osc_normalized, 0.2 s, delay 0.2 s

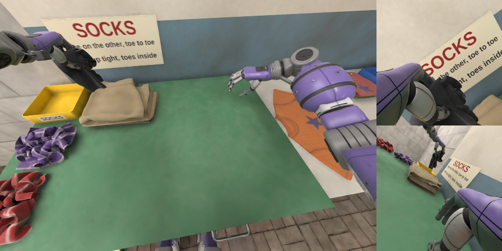R 601 -211 912, 9 36 -93, 23 90 37, 41, tips 15 19 124, 21 75 125, 4 75 125, -13 76 122. L 606 397 1040, 44 3 -90, -90 -7 -44, 14, tips 18 -32 125, 20 -62 126, 4 -61 125, -13 -56 122. Base. Head 0 55. Camera 167 0 1276, 57 0 -82, 0 -100 0

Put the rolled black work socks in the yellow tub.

[0.000, 0.000, 0.000, 0.000, 0.000, 0.000, 0.14, 0.000, 0.000, 0.000, 0.000, 0.000, 0.000, 0.000, 0.000, 0.000, 0.000, 0.000, 0.000, 0.040, 0.195, -0.014, -0.003, -0.006, 0.009, 0.99, 0.000, 0.000, 0.000, 0.000, 0.000, 0.000, 0.000, 0.000, 0.000, 0.000, 0.000, 0.000, 0.000, 0.000, 0.000, 0.000, 0.000]
